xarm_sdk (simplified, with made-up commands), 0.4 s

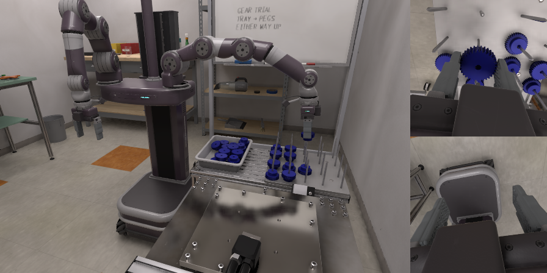R 333 -106 131, 0 0 -100, 0 -100 0, 94. L 62 776 137, 1 11 -99, 100 -10 -1, 50. Base. Camera 1087 691 524, -87 -31 -39, -33 94 -2
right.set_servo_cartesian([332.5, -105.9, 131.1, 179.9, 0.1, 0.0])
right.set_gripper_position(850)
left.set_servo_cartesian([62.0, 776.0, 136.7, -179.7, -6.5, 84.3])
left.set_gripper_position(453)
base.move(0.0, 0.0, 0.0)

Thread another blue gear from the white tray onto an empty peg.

right.set_servo_cartesian([332.7, -105.8, 131.1, 180.0, 0.1, 0.0])
left.set_servo_cartesian([63.1, 778.2, 110.9, -179.6, -6.2, 84.2])
left.set_gripper_position(364)
base.move(0.1, 0.0, 0.0)
